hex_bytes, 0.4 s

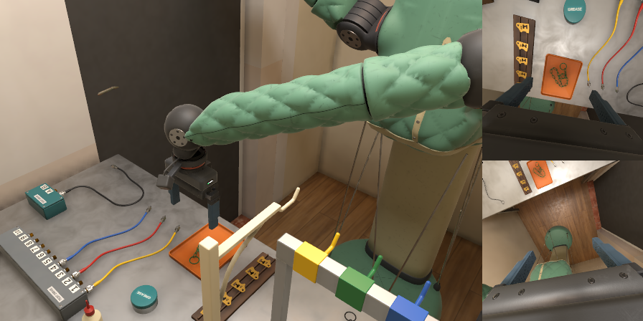R 100 189 989, 0 100 0, -67 0 74, 110. L -97 603 690, 0 100 0, -75 0 66, 110. Camera 1621, 1 56 83, 100 -1 0

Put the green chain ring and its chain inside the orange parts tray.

8067FD8028008008000008028067EF800800800001
